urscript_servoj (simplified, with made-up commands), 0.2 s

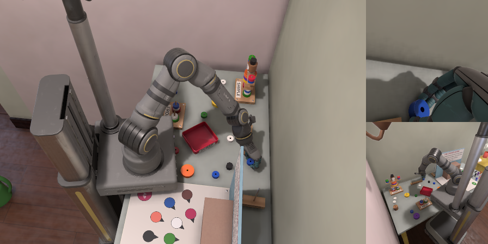R joints -49 44 -38 115 -29 24 107, 471 4 773, 0 0 -100, 49 -87 0, 23, tips 12 19 104, 18 55 106, 3 54 106. Torso joints 508. Base. Camera 163 -596 1961, 4 56 -83, 100 -8 -1
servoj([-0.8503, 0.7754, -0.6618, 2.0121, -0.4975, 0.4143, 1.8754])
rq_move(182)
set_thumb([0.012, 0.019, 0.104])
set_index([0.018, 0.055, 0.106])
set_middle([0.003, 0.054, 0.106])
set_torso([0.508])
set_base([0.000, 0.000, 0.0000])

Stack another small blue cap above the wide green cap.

servoj([-0.8671, 0.6995, -0.6807, 2.0323, -0.5078, 0.4601, 1.8457])
rq_move(232)
set_thumb([0.013, 0.027, 0.103])
set_index([0.018, 0.048, 0.105])
set_middle([0.003, 0.054, 0.105])
set_base([0.000, 0.000, -0.0001])
